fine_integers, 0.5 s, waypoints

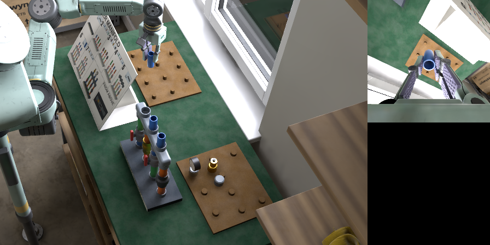R 686 180 982, 0 0 -100, -56 83 0, 24. Base. Camera 121 -1113 2431, 30 53 -79, 91 -40 8
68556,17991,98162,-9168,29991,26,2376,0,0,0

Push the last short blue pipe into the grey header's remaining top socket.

62319,2096,106276,-2053,31307,23,0,-20,20,0
